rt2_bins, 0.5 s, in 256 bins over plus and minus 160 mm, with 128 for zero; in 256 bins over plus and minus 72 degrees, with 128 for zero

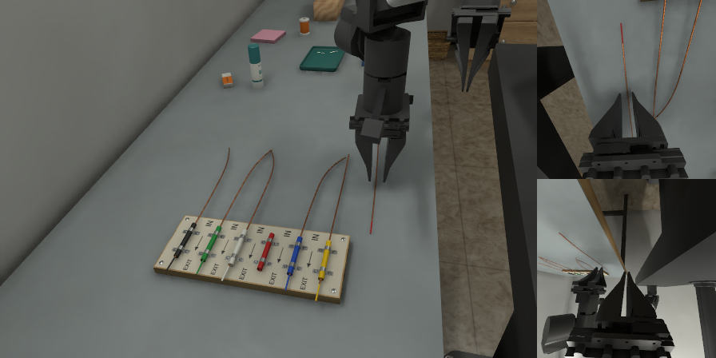R 224 -185 880, 4 75 -67, -100 8 3, 4. L 337 17 825, -1 1 -100, 100 9 -1, 18. Camera 290 520 1214, 32 -72 -61, -94 -33 -10

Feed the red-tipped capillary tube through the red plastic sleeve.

0 128 128 128 128 128 128 243 129 128 117 128 128 128 194
